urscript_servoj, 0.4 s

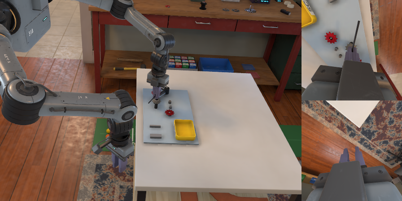R joints 71 53 -90 89 -74 -11 71, 480 -339 114, 0 0 -100, 81 -59 0, 22. L joints 72 19 -91 60 -75 -11 18, 567 158 96, 0 1 -100, -93 36 0, 3. Torso joints 525. Base. Camera 623 -1109 984, -5 81 -59, 99 12 7
servoj([1.2310, 0.9165, -1.5777, 1.5565, -1.2863, -0.1990, 1.2389]) # right
rq_move(194) # right
servoj([1.2597, 0.3365, -1.5961, 1.0450, -1.3150, -0.1920, 0.3215]) # left
rq_move(246) # left
set_torso([0.525])
set_base([0.000, 0.000, 0.0000])

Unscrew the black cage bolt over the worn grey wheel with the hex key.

servoj([1.2310, 0.9173, -1.5776, 1.5575, -1.2864, -0.1989, 1.2391]) # right
servoj([1.2375, 0.3155, -1.5397, 0.9735, -1.3296, -0.2169, 1.2069]) # left
rq_move(255) # left
set_base([0.000, 0.000, -0.0001])
